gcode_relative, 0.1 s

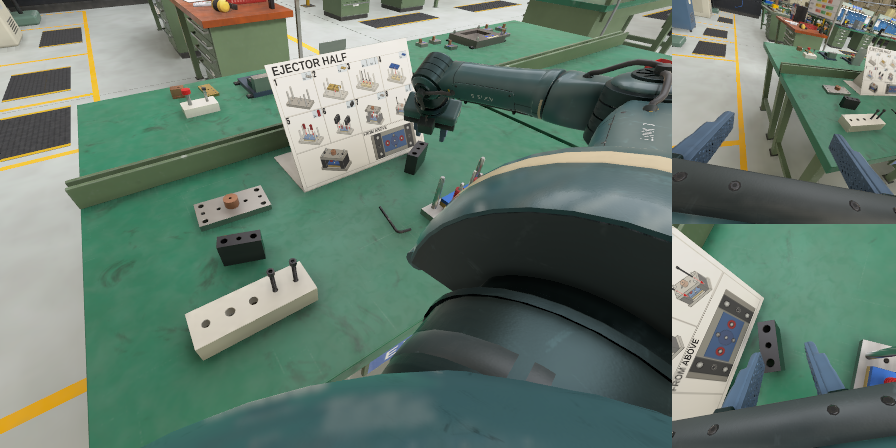R 397 -709 127, 16 -55 -82, -96 -28 0, 47. L 278 390 265, 79 -53 -32, -56 -83 0, 110. Base. Head -46 45. Camera 86 -58 496, 49 -50 -71, -72 -70 0

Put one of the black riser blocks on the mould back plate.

T1 G91 G1 X7.5 Y-3.9 Z-10.6 A-0.2 B0.0 C-0.7 S47.5
